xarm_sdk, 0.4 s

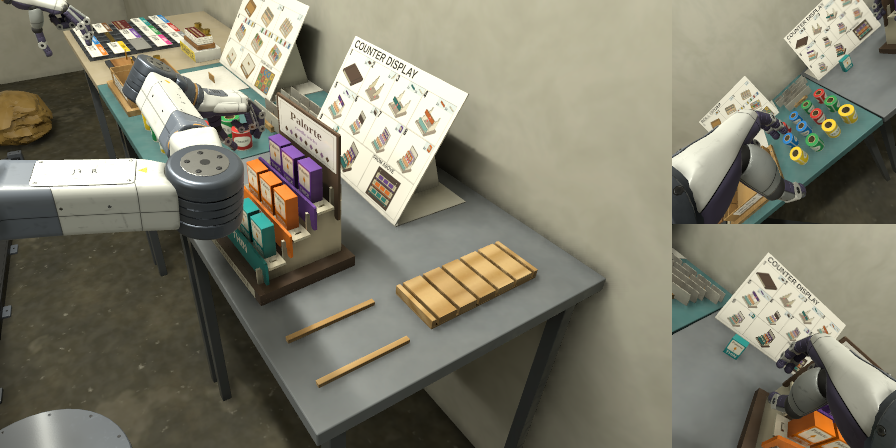R 610 -106 178, 31 -6 -95, 93 -18 32, 35, tips 15 22 124, 24 72 125, 7 72 125, -10 40 66, -21 39 60. L 482 395 273, 16 -7 -98, -91 37 -18, 76, tips 15 -1 125, 24 -92 125, 6 -92 125, -10 -40 66, -21 -39 59. Base. Camera 91 -929 664, 55 59 -59, 73 -68 0
right.set_servo_cartesian([610.3, -106.2, 177.5, 161.5, 0.3, 79.1])
right.set_gripper_position(311)
right.move_thumb(15.3, 21.6, 124.5)
right.move_index(24.1, 71.6, 125.5)
right.move_middle(6.7, 71.9, 125.2)
right.move_ring(-9.7, 40.2, 66.1)
right.move_little(-21.2, 38.9, 59.7)
left.set_servo_cartesian([482.3, 395.2, 273.4, -169.8, -0.1, -111.9])
left.set_gripper_position(675)
left.move_thumb(15.0, -1.2, 124.6)
left.move_index(23.8, -92.4, 125.3)
left.move_middle(6.0, -92.5, 124.9)
left.move_ring(-10.1, -40.3, 65.9)
left.move_little(-21.4, -39.3, 59.2)
base.move(0.0, 0.0, 0.0)

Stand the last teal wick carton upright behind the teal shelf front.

right.set_servo_cartesian([695.1, -68.6, 141.7, 161.4, 0.0, 78.7])
right.set_gripper_position(315)
right.move_thumb(15.4, 21.2, 124.4)
right.move_index(24.0, 71.7, 125.5)
right.move_ring(-9.8, 40.2, 65.9)
right.move_little(-20.9, 39.0, 60.0)
left.set_servo_cartesian([482.6, 395.3, 273.0, -169.8, -0.2, -111.9])
left.set_gripper_position(672)
left.move_thumb(15.1, -1.4, 123.8)
left.move_index(23.8, -92.6, 125.3)
left.move_middle(6.0, -92.6, 124.9)
left.move_ring(-10.1, -40.2, 65.7)
left.move_little(-21.2, -39.1, 58.9)
base.move(0.0, -0.1, 0.0)
